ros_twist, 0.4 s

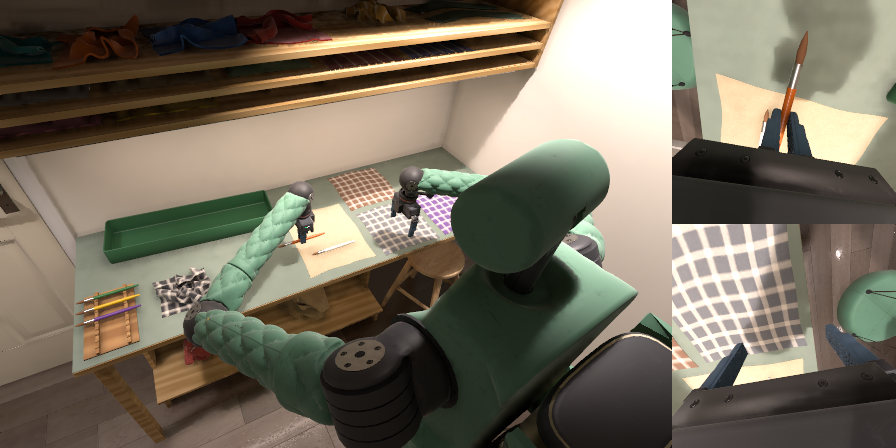R 647 -364 108, 0 1 -100, -100 9 0, 110. L 786 -5 82, 0 0 -100, 100 -9 -1, 11. Base. Camera -77 426 1045, 61 -41 -68, -52 -85 4

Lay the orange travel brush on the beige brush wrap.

right_twist: {linear: {x: 0.000, y: 0.000, z: 0.000}, angular: {x: 0.00, y: 0.00, z: 0.00}}
right_gripper: {position: 0.110}
left_twist: {linear: {x: -0.020, y: -0.215, z: -0.064}, angular: {x: 0.00, y: 0.00, z: 0.00}}
left_gripper: {position: 0.008}
cmd_vel: {linear: {x: 0.000, y: 0.000}, angular: {z: 0.000}}
